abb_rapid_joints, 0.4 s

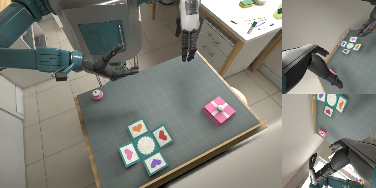R joints 96 30 -85 104 -49 28 -42, 452 114 342, -4 93 35, -2 35 -94, 96, tips 15 -12 123, 21 106 124, 4 106 125. L joints 141 76 -96 131 91 -88 55, 399 301 327, 0 0 -100, -100 0 0, 96, tips 15 12 123, 21 -106 124, 4 -106 125. Torso joints 298. Base. Camera 786 135 695, -51 2 -86, 11 99 -4
T_ROB_R: MoveAbsJ [96.4,29.5,-84.6,103.7,-49.4,28.1,-42.3], vmax, fine, tool0;
T_ROB_R: g_MoveTo 96.0;
T_ROB_R: Set_thumb [15.1,-12.1,123.1];
T_ROB_R: Set_index [21.2,105.7,124.2];
T_ROB_R: Set_middle [4.0,106.3,125.3];
T_ROB_L: MoveAbsJ [140.6,76.2,-96.5,131.0,90.5,-88.5,54.8], vmax, fine, tool0;
T_ROB_L: g_MoveTo 96.0;
T_ROB_L: Set_thumb [15.1,12.0,123.1];
T_ROB_L: Set_index [21.2,-105.7,124.2];
T_ROB_L: Set_middle [4.1,-106.2,125.3];
Set_torso [297.6];
Set_base [0.0,0.0,0.0];

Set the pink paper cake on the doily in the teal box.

T_ROB_R: MoveAbsJ [86.0,29.9,-79.3,100.8,-17.4,-4.4,-15.2], vmax, fine, tool0;
T_ROB_R: Set_thumb [15.0,-12.0,123.1];
T_ROB_R: Set_index [21.2,105.6,124.3];
T_ROB_L: MoveAbsJ [140.7,76.2,-96.4,131.0,90.7,-88.6,54.7], vmax, fine, tool0;
Set_torso [296.7];
Set_base [0.0,-0.1,0.0];
